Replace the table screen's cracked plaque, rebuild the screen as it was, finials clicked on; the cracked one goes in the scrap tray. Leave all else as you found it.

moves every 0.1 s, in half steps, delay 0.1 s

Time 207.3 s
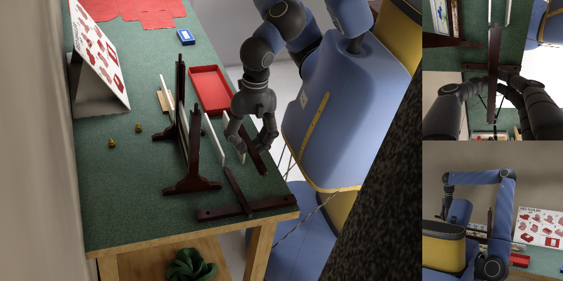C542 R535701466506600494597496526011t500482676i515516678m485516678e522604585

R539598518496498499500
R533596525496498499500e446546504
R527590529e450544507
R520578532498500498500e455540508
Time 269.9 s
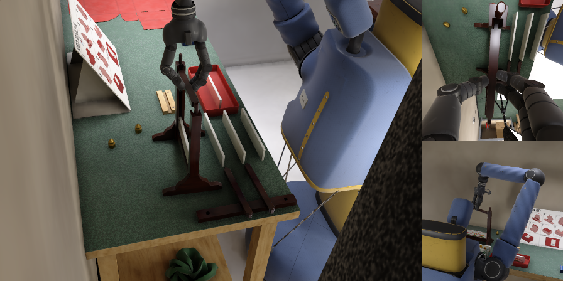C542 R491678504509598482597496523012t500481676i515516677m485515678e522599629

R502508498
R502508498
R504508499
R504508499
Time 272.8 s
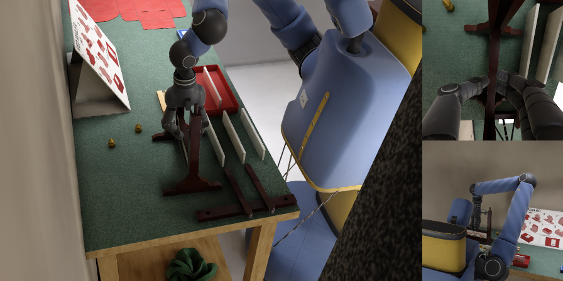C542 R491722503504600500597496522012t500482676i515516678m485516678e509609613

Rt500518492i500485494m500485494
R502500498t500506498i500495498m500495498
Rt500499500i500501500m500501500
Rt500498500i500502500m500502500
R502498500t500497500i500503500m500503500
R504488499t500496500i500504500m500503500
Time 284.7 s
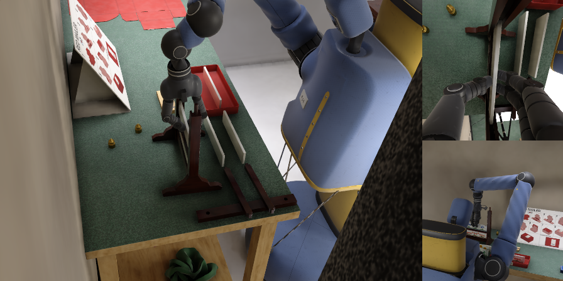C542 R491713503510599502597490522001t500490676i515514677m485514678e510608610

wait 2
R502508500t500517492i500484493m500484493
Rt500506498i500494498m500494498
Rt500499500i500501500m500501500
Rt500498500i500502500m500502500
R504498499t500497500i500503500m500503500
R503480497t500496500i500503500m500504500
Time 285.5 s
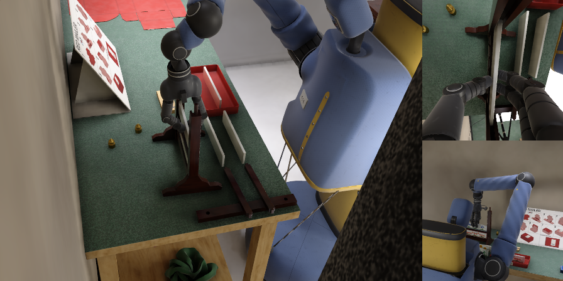C542 R491714503510599502597490522004t500488676i515516678m485515678e510608610

R503460497t500484500i500512500m500512500e524480497
R504450499
R508454498i500508500m500507500
R513464495
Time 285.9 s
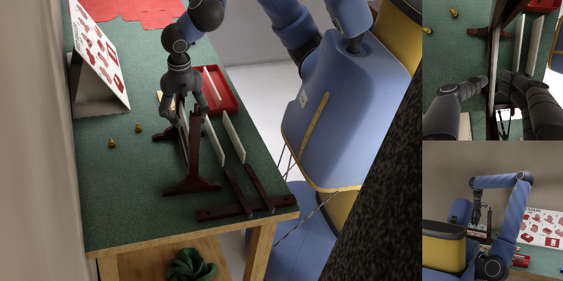C542 R491708502510599502597490522027t500476676i515525678m485525678e514605610

R534474486498500500500
R557484479
R575500470498498500500
R588514463496498501500
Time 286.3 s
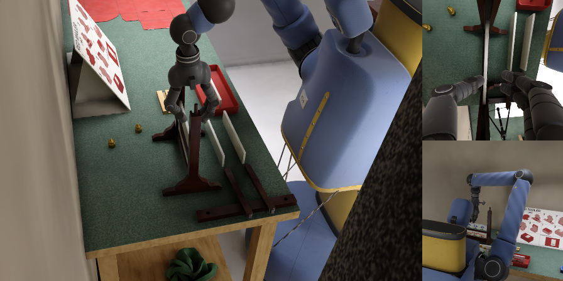C542 R498702500510600501597490522033t500471676i515528678m485527678e517602610

R591530461494498501500e479518490
R588540461494498501500
R586548462494496499500
R582554463492496500500
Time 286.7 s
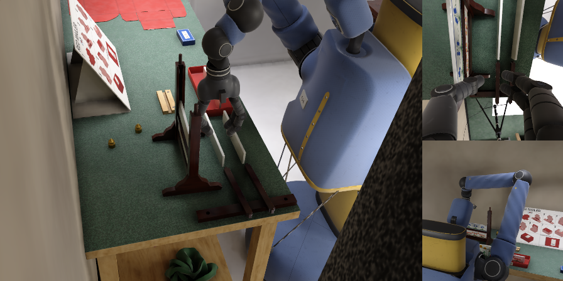C542 R517708492508600498597493524033t500471676i515528678m485527678e514605606

R578558464492498500500
R575562462494498499500e472532459
R568564464494498499500e477530454
R561560470494498499500
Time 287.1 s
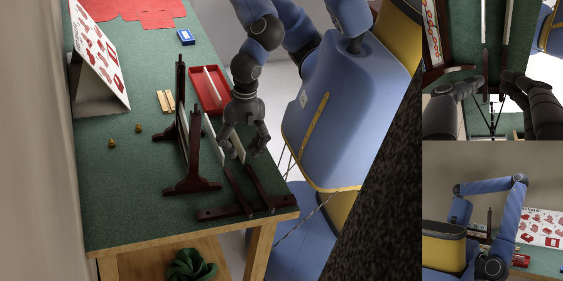C542 R534721483507600494596494526033t500471676i515528678m485527678e509611598

R548552477
R537544481496500501500
R527534485
R517524492
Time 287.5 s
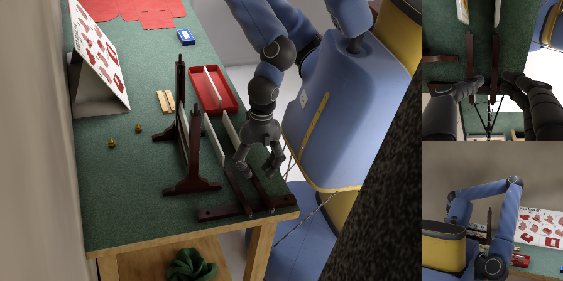C542 R544733478507599491596496527033t500471676i515528678m485527678e505617589

R507518496
R503514497
R502508498
hold
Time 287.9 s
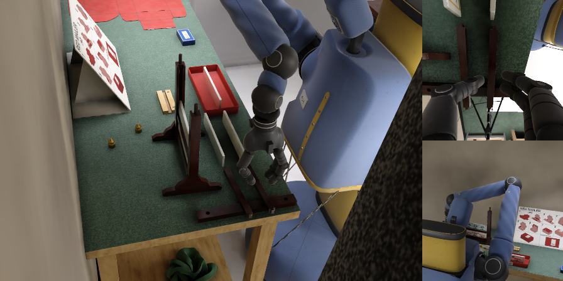C542 R546737477507599490596496527033t500471676i515528678m485527678e504619586

hold
hold
R502506500500498500500t500504500i500495500m500495500
R502516502
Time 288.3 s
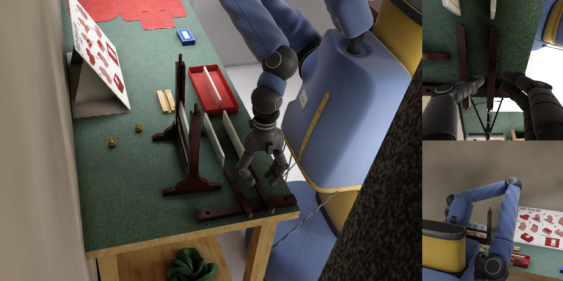C542 R546738476507599490596496527033t500471676i515528678m485527678e504619586

R500528502e490512494
R500532500t500504500i500495500m500495500e490514490
R502526500t500504500i500495500m500495500e490514490
R502516500m500495500e493510495
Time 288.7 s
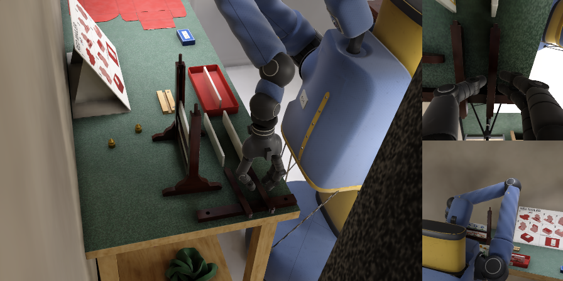C542 R546744477507599490596496528024t500476676i515523678m485522678e502622584

R502506498t500504500i500495500m500495500e496506499
Rt500504500i500495500m500495500e496504501
Rt500499500i500495500m500499500
Rt500504499i500497499m500497499
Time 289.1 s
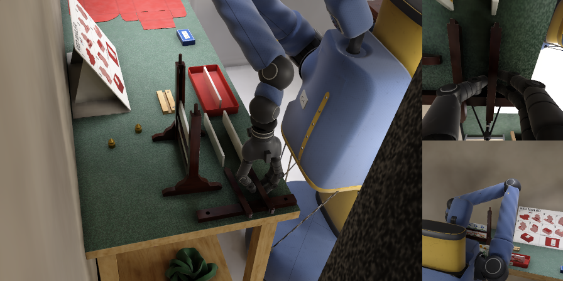C542 R546746477507599490596496528015t500479677i515517678m485517678e501623583

Rt500514495i500490496m500489496
Rt500524489i500484492m500482492
Rt500526487i500481491m500480491
R502498500t500526488i500480492m500479491
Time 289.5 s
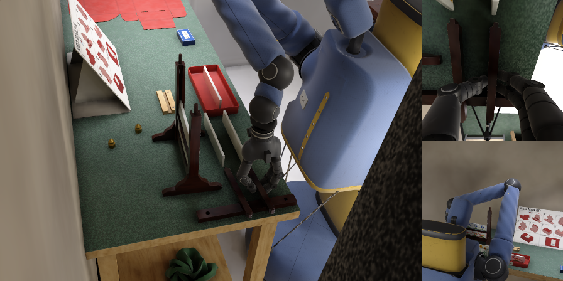C542 R546746477507599490596496528012t500481676i515516678m485516678e501623583

Ri500480492
R502490500
R502480500
R503472495
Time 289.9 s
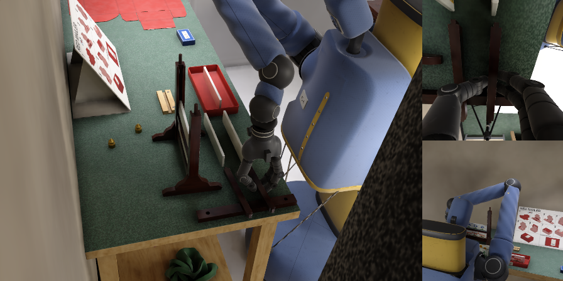C542 R546745477507599490596496528011t500482676i515516678m485516678e501623583

R504462491
R500444490500500500500e518476514
R493426489e522468524
R481412496498502498500e521466536
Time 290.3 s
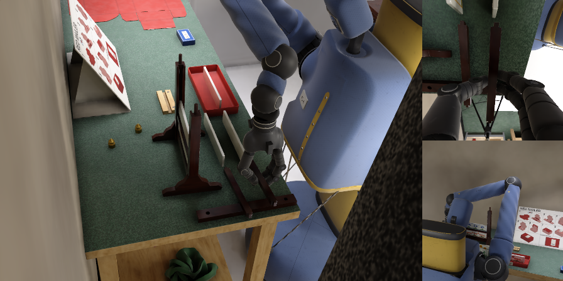C542 R546734475507599490596496528011t500482676i515516678m485516678e504619586

R470406505e521466548
R460406513e520468553
R455410519498502500500e520470553
R450412522e519472555
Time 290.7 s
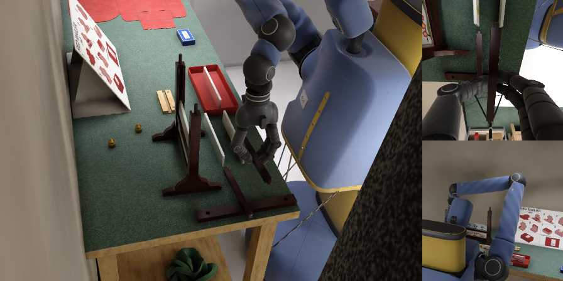C542 R538714477508599488596496527011t500482676i515516678m485516678e509611596

R448416524498502500500e520474553
R445420527498502500500e524476550
R443420529498502500500e525476548
R441422530498502500500e526476543
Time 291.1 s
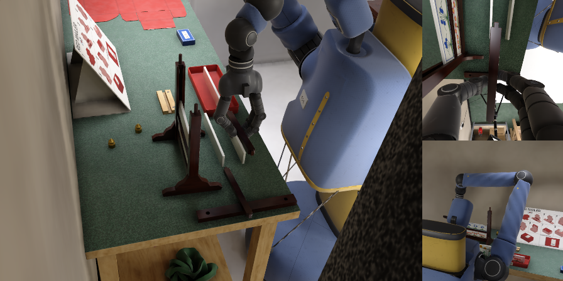C542 R526696483508599486597496526011t500482676i515516678m485516678e514605608

R442426532498502500500e527478539
R440428534500502500500e529478536
R438428535500502500500e530478532
R436432535498502500500e531478528
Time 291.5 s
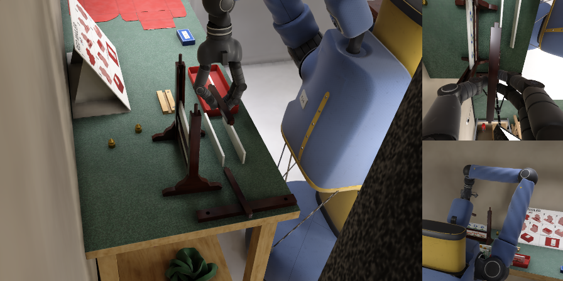C542 R512679491509598484597496524011t500482676i515516678m485516678e520600618

R439436537
R444442535500502502500
R453452527500502502500
R462466521
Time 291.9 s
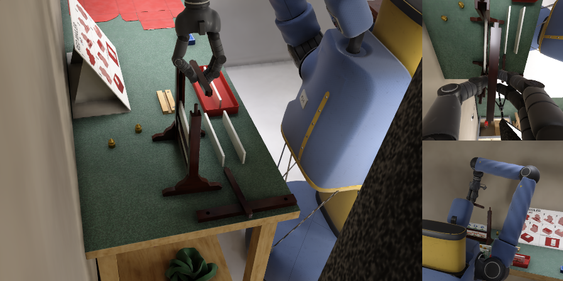C542 R498666499508598482597496523011t500482676i515516678m485516678e527595624

R471476517500500500500
R482490510
R493502506
R500516500
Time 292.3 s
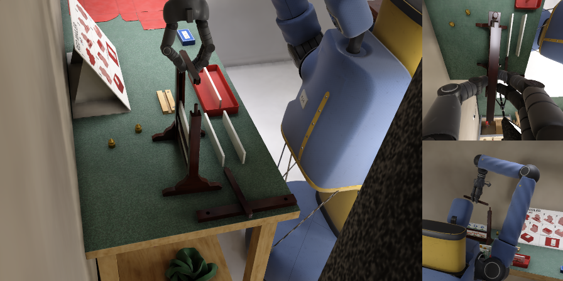C542 R492662503509598482597495523011t500482676i515516678m485516678e530594625

R502526498
R502526500
R502518500
hold
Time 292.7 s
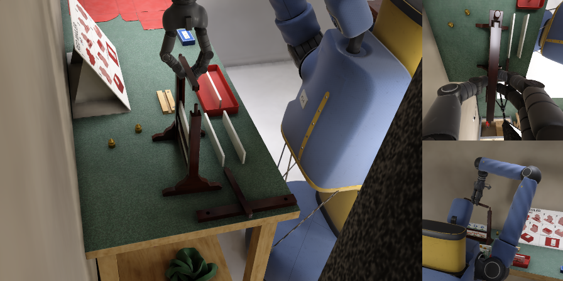C542 R491668503509598482597496523011t500482676i515516678m485516678e527596626

hold
R503498497
hold
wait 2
R504500499
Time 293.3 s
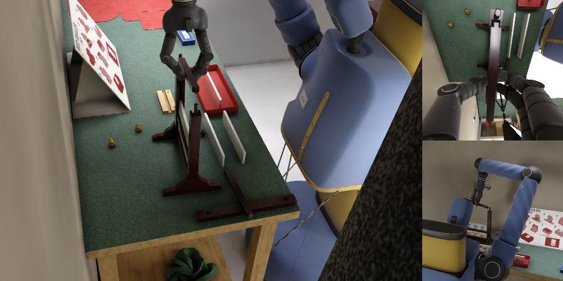C542 R492668503509598482597496523011t500482676i515516678m485516678e526596626

R504504499
R502508500500502502500
R502508498
R502508498
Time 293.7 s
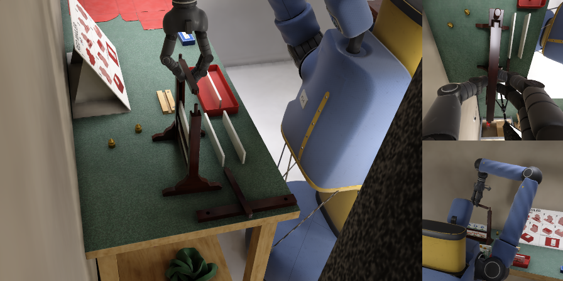C542 R492670503508598482597496522011t500482676i515516678m485516678e525597627

R502508498502500500500
R502508500
R502508498
R502508500
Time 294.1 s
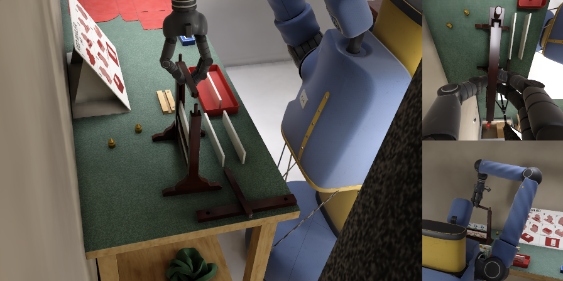C542 R491672503508598483597496522011t500482676i515516678m485516678e524597626

R502508500
R502508500
R504508499
R503508497
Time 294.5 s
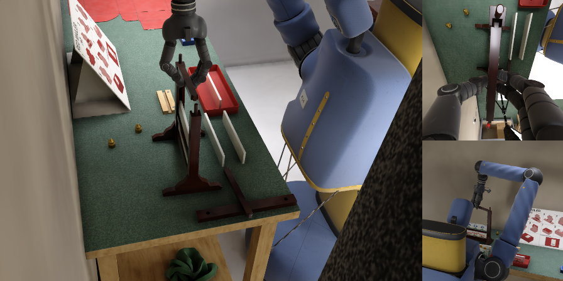C542 R491674503508598483597496522011t500482676i515516678m485516678e522599627

R503508497
R502508500e497502503
R502508500
R502508498
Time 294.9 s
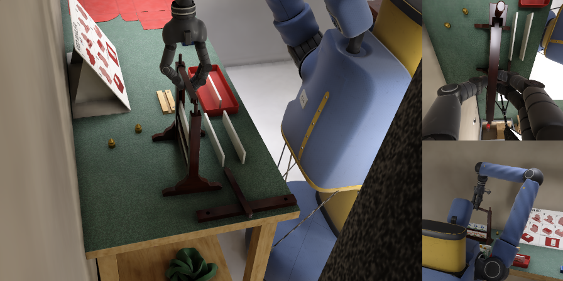C542 R491677503508598483597496522011t500482676i515516678m485516678e521599627

R502510498
R504510499
R504508499
R502508500
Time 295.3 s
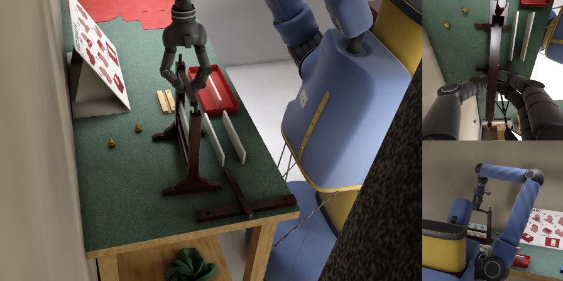C542 R491679503508598483597496522011t500482676i515516678m485516678e520600628

R502508500
R502508498
R502506498
R504506499
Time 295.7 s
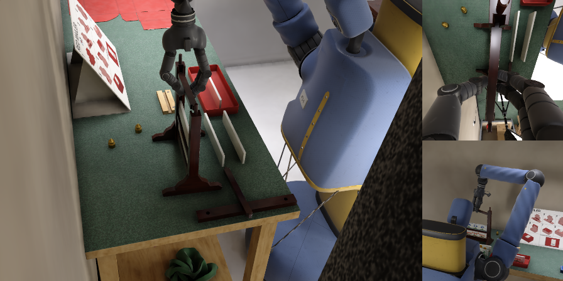C542 R491682503508598483597496522011t500482676i515516678m485516678e519601628

R504508499
R502506500
hold
hold
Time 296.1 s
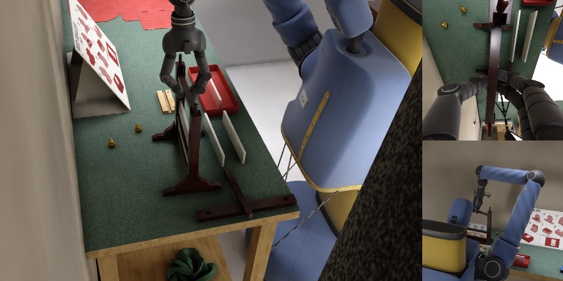C542 R491684503508598483597496522011t500482676i515516678m485516678e517602628

R503506497502500502500
R503512497507500503500
R503516495513500503500
R503516495517500504500t500524489i500479491
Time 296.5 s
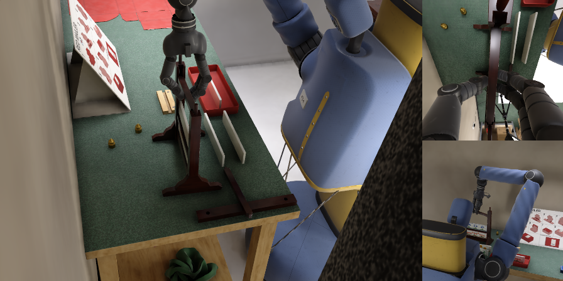C542 R491685503507599486598496522011t500482676i515516678m485516678e518602626

R503516495517500504500
R503514495515500505500
R502516498513500503500
R502522498509500502500
